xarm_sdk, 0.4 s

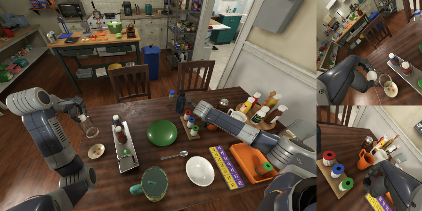R 537 -319 169, -1 -1 -100, 51 -86 0, 18, tips 15 29 124, 24 62 126, 5 63 125, -10 43 56, -22 42 51. L 500 328 335, 0 0 -100, -99 -11 0, 22, tips 11 -27 124, 28 -63 125, 6 -65 125, -10 -43 56, -22 -42 51. Base. Camera 115 -6 777, 70 -5 -71, -7 -100 0
right.set_servo_cartesian([536.7, -319.4, 169.0, 179.9, 0.5, 30.5])
right.set_gripper_position(163)
right.move_thumb(14.8, 28.8, 123.8)
right.move_index(24.0, 61.8, 125.6)
right.move_middle(5.3, 62.6, 125.0)
right.move_ring(-10.0, 42.7, 55.9)
right.move_little(-21.8, 41.7, 50.8)
left.set_servo_cartesian([500.3, 328.2, 334.9, -180.0, 0.1, -83.9])
left.set_gripper_position(199)
left.move_thumb(11.4, -26.7, 123.9)
left.move_index(27.8, -63.0, 124.5)
left.move_middle(6.5, -65.3, 125.2)
left.move_ring(-9.9, -42.8, 55.9)
left.move_little(-21.8, -41.7, 50.8)
base.move(0.0, 0.0, 0.0)

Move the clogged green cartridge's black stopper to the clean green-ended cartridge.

right.set_servo_cartesian([564.5, -285.1, 143.9, 179.8, 0.0, 36.3])
right.set_gripper_position(31)
right.move_thumb(19.9, 66.0, 106.8)
right.move_index(20.1, 41.8, 117.7)
right.move_middle(5.6, 43.7, 116.1)
right.move_ring(-10.2, 43.0, 55.7)
right.move_little(-21.2, 41.0, 51.5)
left.set_servo_cartesian([500.5, 328.7, 334.9, -180.0, 0.0, -84.0])
left.set_gripper_position(74)
left.move_thumb(22.4, -68.7, 103.9)
left.move_index(20.6, -42.8, 115.9)
left.move_middle(5.1, -45.3, 116.0)
left.move_ring(-10.2, -42.2, 56.1)
left.move_little(-21.1, -40.9, 51.5)
base.move(0.1, -0.1, 0.0)
